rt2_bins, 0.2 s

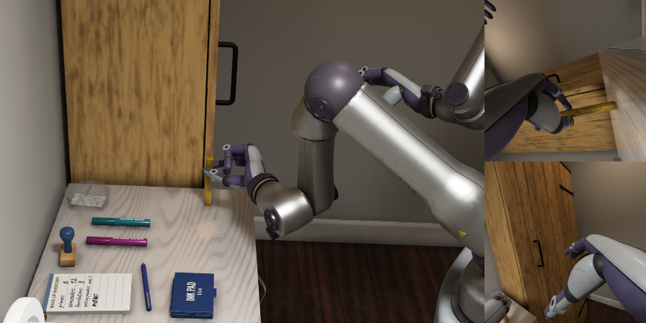R 435 -46 237, 75 38 -54, 64 -63 45, 106, tips 16 -12 136, 28 115 137, 6 116 138, -18 116 134. L 638 165 99, 97 14 -20, -20 93 -31, 0, tips 15 -36 137, 24 -63 138, 6 -32 84, -11 -29 75. Camera -150 1278 843, 48 -74 -47, -82 -57 6

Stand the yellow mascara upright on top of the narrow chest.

0 128 128 128 128 128 128 0 128 128 128 128 128 128 128 128 128 128 128 128 128 128 125 129 128 128 255 128 128 128 128 128 128 128 128 128 128 128 128
